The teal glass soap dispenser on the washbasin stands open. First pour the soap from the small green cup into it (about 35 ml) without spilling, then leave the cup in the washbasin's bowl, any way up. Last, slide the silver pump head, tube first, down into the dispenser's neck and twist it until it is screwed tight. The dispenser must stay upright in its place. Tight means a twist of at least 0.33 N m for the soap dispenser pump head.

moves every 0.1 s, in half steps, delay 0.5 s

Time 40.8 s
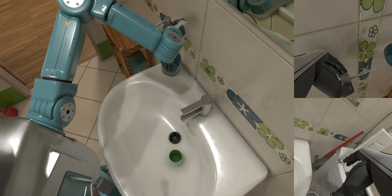C561 R493617233500600500596500472096t515488623i521606624m504606625e447584172 L503642399455552573415501447031t515478624i520432626m504432625e440588374

L498570500
L498552500
L500536498
L500530500
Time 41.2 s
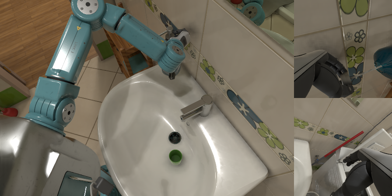C561 R493617233500600500596500472096t515488623i521606624m504606625e447584172 L504656399455552573415502447031t515478624i520432626m504432625e445597377

L500524500
L500516500
L500508500
hold
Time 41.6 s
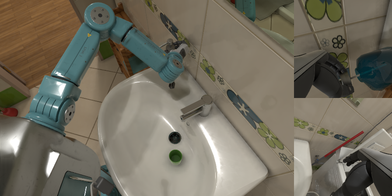C561 R493617233500600500596500472096t515488623i521606624m504606625e447584172 L503671399456552573415502448031t515478624i520432626m504432625e447609379

hold
hold
hold
hold
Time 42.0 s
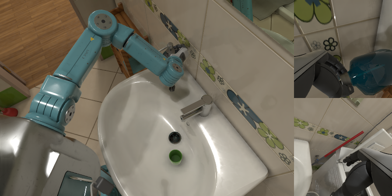C561 R493617233500600500596500472096t515488623i521606624m504606625e447584172 L503676399456552573415502448031t515478624i520432625m504432625e446616380

hold
L500506500498502500500
L500508498498506500500
L498510498498516502500
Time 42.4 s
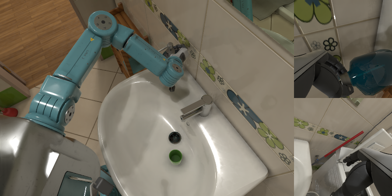C561 R493617233500600500596500472096t515488623i521606624m504606625e447584172 L503676399456552574415502448031t514478624i520432625m504432625e446616380

L498510498498526502500
L496508498498532502500
L494508498498536502500t505470491i501519494
L492510497498540502500
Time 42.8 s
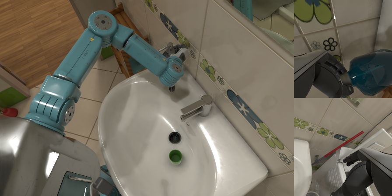C561 R493617233500600500596500472096t515488623i521606624m504606625e447584172 L503676399457552574415502448031t514478624i520432625m504432625e446616380

L490510499498546500500
L490510499496550502500
L490510499496552504500e485448483
L488510501498554502500
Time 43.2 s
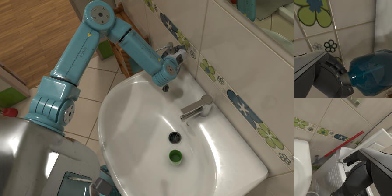C561 R493617233500600500596500472096t515488623i521606624m504606625e447584172 L504676399469551580407502463031t513479624i520433625m504432625e447603378

L488510503498558502500
L488508503498560504500
L488508505498560504500
L487508507500562502500t506470491e471500510
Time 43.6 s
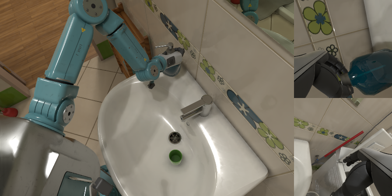C561 R493617233500600500596500472096t515488623i521606624m504606625e447584172 L503676399497551586400503494031t513479624i522433625m504432625e444590374

L487508507500562502500e481506508
L489510509500562504500e491514509
L489510511500562504500e503522510
L491510511500560504500e515530511
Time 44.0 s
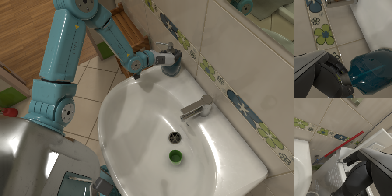C561 R493617233500600500596500472096t515488623i521606624m504606625e447584172 L502676399532551580406503535031t514479624i522433625m504432625e438583373

L491510511500558504500
L493510511500556504500
L495510512500554502500
L495510512500550502500
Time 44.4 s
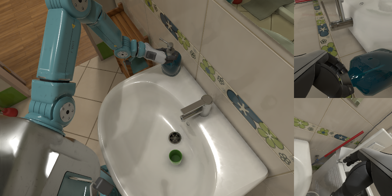C561 R493617233500600500596500472096t515488623i521606624m504606625e447584172 L502676399564551558431502573031t515479624i522433625m504432625e434584375

L495510512500548502500
L497510510500542502500
L499510510500538502500
L499510508502534502500
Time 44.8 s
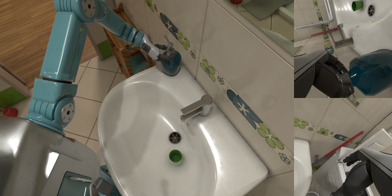C561 R493617233500600500596500472096t515488623i521606624m504606625e447583172 L501676400582551526468502595031t515479624i522433625m504432625e437591377

L499508508502528502500t506469491
L499502506502516502500
L498496504500506502500
L498490502
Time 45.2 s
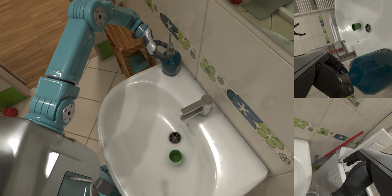C561 R493617233500600500596500472096t515488623i521606624m504606625e447584172 L501676400586551496503502600031t514479624i522433625m504432625e440603380

L500488502
L498490500
L494492496
L492496495
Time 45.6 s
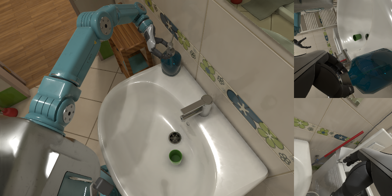C561 R493617233500600500596500472096t515488623i521606624m504606625e447584172 L501676401583552480523502597031t515478624i522433626m504432625e441613381

L492500497
L496504498t500470490i498520493
L498508498t500477494i498516496m500506498
Lt500492499i500505499m500502499
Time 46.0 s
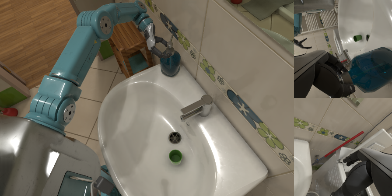C561 R493617234500600500596500472096t515488623i521606624m504606625e447583172 L500675401583552479523502597031t518478625i522432626m504432625e441612381

L500504502t502501500i501500500m501500500
Lt502502500i501499500m500499500
Lt502502500i500499500m500499500
Lt501502500i500498500m500498500
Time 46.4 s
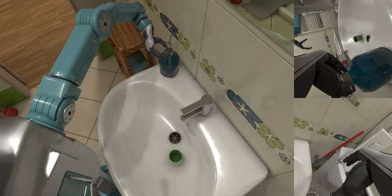C561 R493617233500600500596500472096t515488623i521606624m504606625e447583172 L499675400583552479523502597031t518478625i522432626m504432625e441611381

Lt500505500i500494500m500495500
Lt498504500i500492499m500492499
Lt497503500i499493499m500493499
Lt497500500i499497499m500495499
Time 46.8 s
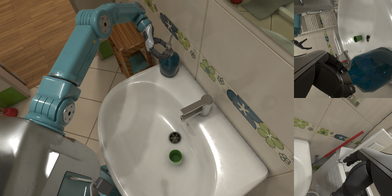C561 R493617233500600500596500472096t515488623i521606624m504606625e447583172 L499675400583552479523502597035t518480625i522430626m505431625e441611381

L500500498500498500500t498502500i499498500
L500500496500488500500
L500498496500476498500m500500501
L499498494500468498500
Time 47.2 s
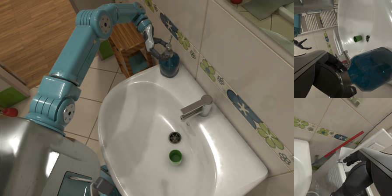C561 R493617233500600500596500472096t515488623i521606624m504606625e447584172 L499676400583552479523502597045t518484625i522424626m504424626e441611381

L499500494500462498500
L499500494500458496500
L501500492502454496500
L501500490502452498500
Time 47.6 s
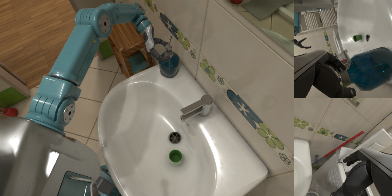C561 R493617233500600500596500472096t515488623i521606624m504606625e447583172 L499676400583552482520502598051t516485625i521420625m504419625e441609381

L501502490500450498500
L503502490500446496500
L505500490502444496500
L507500491502442496500
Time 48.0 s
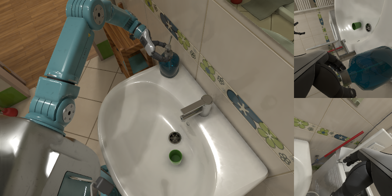C561 R493617233500600500596500472096t515488623i521606624m504606625e447583172 L499676399586550506493502600051t515486625i521420626m504420626e439597379

L507500491502440496500
L509500493502440498500
L509500493504440498500
L510502495504440498500
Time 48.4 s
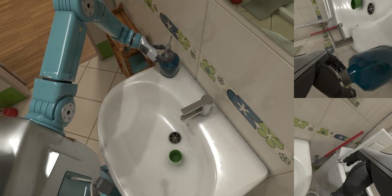C561 R493617233500600500596500472096t515488623i521606624m504606625e447583172 L499676399579548538456501590051t515486625i521420626m504420626e435588376

L508502497504440498500
L508502499504440500500
L508502501504440500500
L508502503504442500500
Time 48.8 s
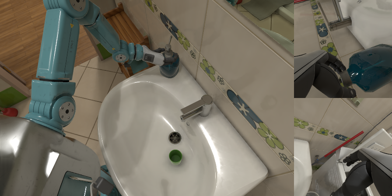C561 R493617233500600500596500472096t515488623i521606624m504606625e447583172 L500676398557545569422501563051t515486625i521420626m504420626e431585376

L508502503504446500500
L506500501504450502500
L506500502504452502500
L508500503504456502500
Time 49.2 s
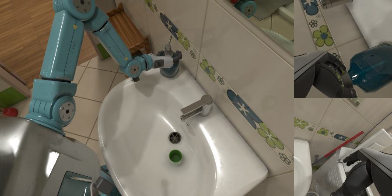C561 R493617233500600500596500472096t515488623i521606624m504606625e447583172 L501676398522543588403501524051t515486625i521420626m504420626e435590377

L508500503504460500500
L506500502504466500500
L502500502502470500500
L502500502502482500500
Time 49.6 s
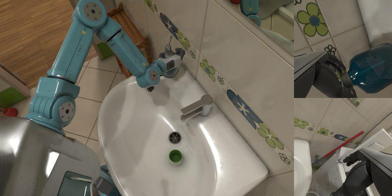C561 R493617233500600500596500472096t515488623i521606624m504606625e447583172 L501676398486540590401500484051t515486625i521420626m504420626e440605380

hold
hold
hold
L496500496500496500500t500497500i500503500m500503500
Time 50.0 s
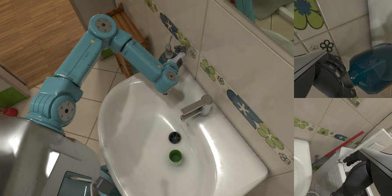C561 R493617233500600500596500472096t515488623i521606624m504606625e447583172 L502676398459538583411500455051t515486625i521420626m504420626e444622380

L495500494500490500500t500495500i500505500m500506500
L497500494500492500500i500505500
Lt500495500i500505500m500506500
Lt500496500i500505500m500506500
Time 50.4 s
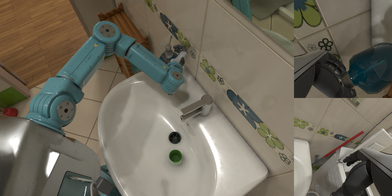C561 R493617233500600500596500472096t515488623i521606624m504606625e447583172 L502676399452538579414500448051t515486625i521420626m504420626e446627379

Lt500496500i500505500m500506500
Lt499495500i500506500m500506500
Lt499495500i500501500m500500499
Lt500494499i500504499m500503499
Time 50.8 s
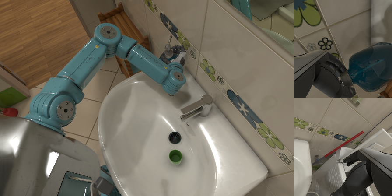C561 R493617233500600500596500472096t515488623i521606624m504606625e447583172 L501676397448538577417500444043t516482625i521424626m504425626e447629379

Lt501483495i500511497m500507497
Lt502474492i499518495m500511497
L500500500t503472491i499519494m500512496
L500504500500502500500i499520494m500512496
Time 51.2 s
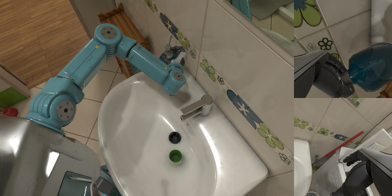C561 R493617233500600500596500472096t515488623i521606624m504606625e447583172 L501676397448538577417500444034t515479625i521429626m504430626e447629379

L500508500500504500500t503472491
L498510498500514500500
L496510498500526500500
L494510498498536502500
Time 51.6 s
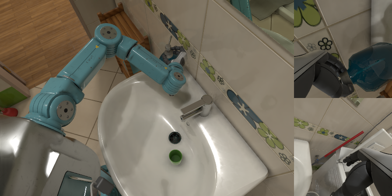C561 R493617233500600500596500472096t515488623i521606624m504606625e447583172 L501676397448538577417500444032t515476624i521430625m504430626e447629379

L494510498498540502500
L492510497498544502500
L492508499498548500500
L490508499498552502500
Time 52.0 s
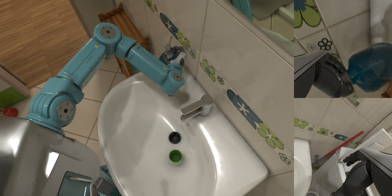C561 R493617233500600500596500472096t515488623i521606624m504606625e447583172 L501676397452537579415501448031t514477624i521430625m503431625e446627379

L490508501498556502500
L488508501498558502500
L488508501498560502500e494438479
L488508503498564502500
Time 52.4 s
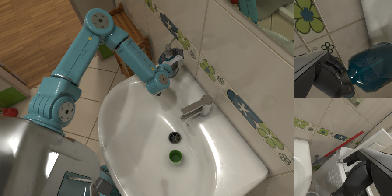C561 R493617233500600500596500472096t515488623i521606624m504606625e447584172 L501676397476537590403501474031t514477624i520431625m503431625e442612381

L488508505498566502500t506471490i500518495
L487508507498566504500
L489508507500566504500
L489508507500566502500e506508502
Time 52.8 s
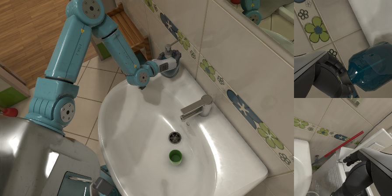C561 R493617233500600500596500472096t515488623i521606624m504606625e447584172 L500676397513536592401501514031t514477624i520431625m503431625e439595378

L491508509500566502500
L491510509500564504500
L493510509500562504500
L493510511500560502500
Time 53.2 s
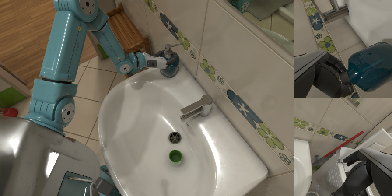C561 R493617233500600500596500472096t515488623i521606624m504606625e447584172 L500676398554536576418501557031t514477624i521431625m503431625e437587375

L495510512498558502500
L497510510500554502500
L497510510500550502500
L497510508500546502500
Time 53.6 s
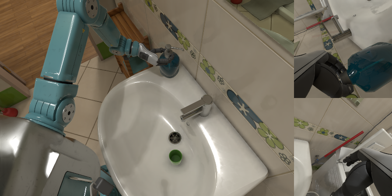C561 R493617233500600500596500472096t515488623i521606624m504606625e447584172 L499676398582536543453500588031t515477624i521430625m503431625e439590376

L499510508500542502500
L499510508500538502500
L499510506500532502500
L498510504502518502500
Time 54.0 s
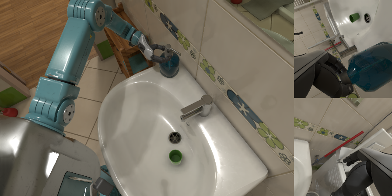C561 R493617233500600500596500472096t515488623i521606624m504606625e447584172 L499676398593536506494500600031t515476624i521430625m503431625e440601379

hold
hold
hold
L498502502
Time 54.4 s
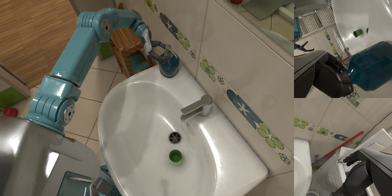C561 R493617233500600500596500472096t515488623i521606624m504606625e447584172 L499676399590536477525500597031t515476624i521430625m503431626e441616382

L498494502
L500490502
L502488500500498500500
L504488496498486500500
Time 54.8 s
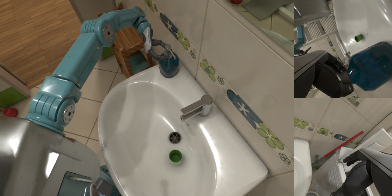C561 R493617233500600500596500472096t515488623i521606624m504606625e447584172 L499676399588537470532500595031t515476624i521430625m503431626e440622382

L506492497498472500500t501472491i499520494
L508496499500458500500
L508496499502450500500
L510496497502444500500
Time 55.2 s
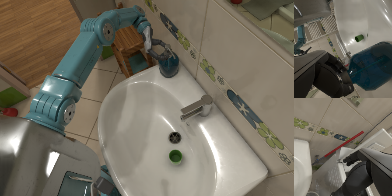C561 R493617234500600500596500472096t515488623i521606624m504606625e447584172 L498676399588538470532500595031t517476624i521430625m504431626e441620382

L512498495500442500500t499472491
L512498495498442500500
L512498497500446500500
L512498497500454500500
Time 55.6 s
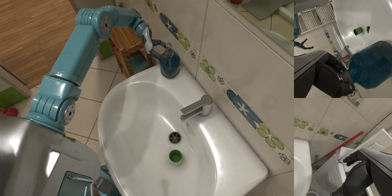C561 R493617233500600500596500472096t515488623i521606624m504606625e447583172 L500675399592538487514501599031t519476624i521430625m504432625e441609381

L510500497500464500500
L506504497498480500500t499472491
L502508498t498479494i499515496m501508497
L500506500t499493499i500505499m500503499
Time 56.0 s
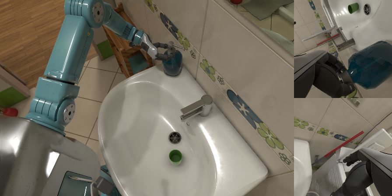C561 R493617233500600500596500472096t515488623i521606624m504606625e447583172 L503675401589538526472500596031t518476624i521430625m504432625e440594377

L498502500500500500500t501501500i500499500m500499500
Lt502501500i500499500
Lt501501500i500498500m500499500
Lt501502500i500498500m500498500
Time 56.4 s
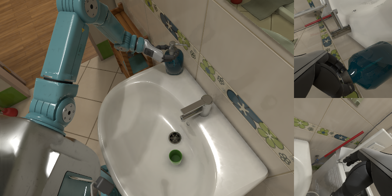C561 R493617233500600500596500472096t515488623i521606624m504606625e447584172 L504675401579538549447500585031t518476624i521430625m504432625e438589376

Lt500505500i500495500m500494500
Lt499505500i500495500m500494499
Lt498503500i500496500m500495499
hold
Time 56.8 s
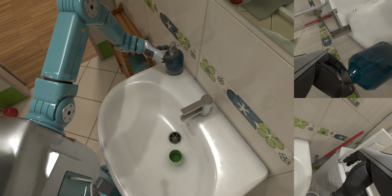C561 R493617233500600500596500472096t515488623i521606624m504606625e447584172 L505676401579538549447500585035t517478624i521428626m504429626e438590376

Lt499503500i500498500m500498500
L496502498500496502500t499508500i500493500m500493500
L493506493496492506500t499513500i500488500m500488500
L491512493491492513500t500517500i500484500m500484500
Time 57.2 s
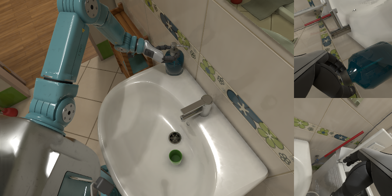C561 R493617233500600500596500472096t515488623i521606624m504606625e447584172 L504676401579538549447500585044t517482624i521423626m504423626e438590376

L491516493488494519500t500515500i500483499m500483500
L492514495489494517500t500515499i500489500m500486500
L496510498491496511500t500502500i500499500m500499500
L498506500495498508500t500504500i500498500m500498500
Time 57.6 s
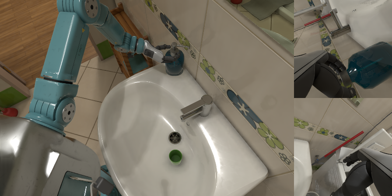C561 R493617233500600500596500472096t515488623i521606624m504606625e447584172 L504676401578538550446500584051t516486624i521419626m504420625e438590376

Lt500505499i500495499m501495500
hold
Lm500496500
hold
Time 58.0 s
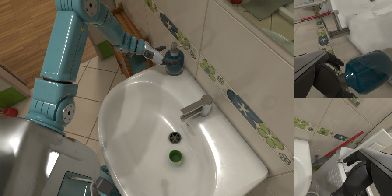C561 R493617233500600500596500472096t515488623i521606624m504606625e447584172 L502679400570550551442500581090t515505624i521399625m504400625e439587375

hold
hold
hold
hold
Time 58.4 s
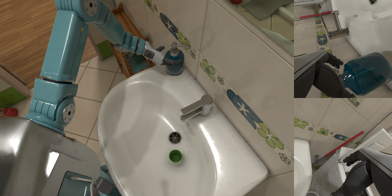C561 R493617233500600500596500472096t515488623i521606624m504606625e447584172 L502680399568553550441500581096t515511623i521396625m504395626e439587374

L502514496
L506528495
L510534497
L512532501
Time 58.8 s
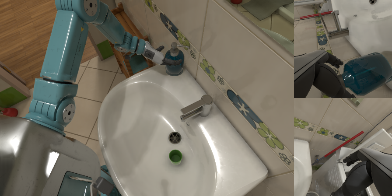C561 R493617233500600500596500472096t515488623i521606624m504606625e447584172 L502680399568553550441500581096t515512623i521396625m504394626e439587374

L514526505
L513520509t500498501i500502501m500502500
L509512507t500496502i500505501m500505500
Li499500500
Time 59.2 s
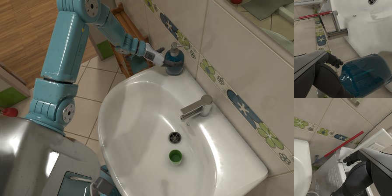C561 R493617233500600500596500472096t515488623i521606624m504606625e447584172 L502683399568553550441500581096t515512623i521396625m504394626e439589376

Lt501500500i500499500m500504500
Lt500502500m500505500
Lt500492502i500506502m500501500
Lt500478504i500513503m500504500
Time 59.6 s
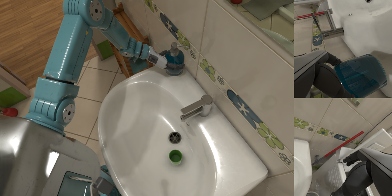C561 R493617233500600500596500472096t515488623i521606624m504606625e447584172 L505689400568553550441500581096t515512623i521396625m504394626e440595378

Lt501465504i499519504m500507501
Lt502464503i499521504m500511501
L506500501500498500500t501469502i499522504m501512501
L510500503500494500500m501512500
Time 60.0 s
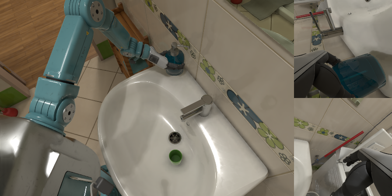C561 R493617233500600500596500472096t515488623i521606624m504606625e447584172 L505689400568553550441500581096t515511623i521396625m504399625e440596378

L513500507500492500500m501511500
L517502509500492498500
L517502507500488498500
L518502506500482500500
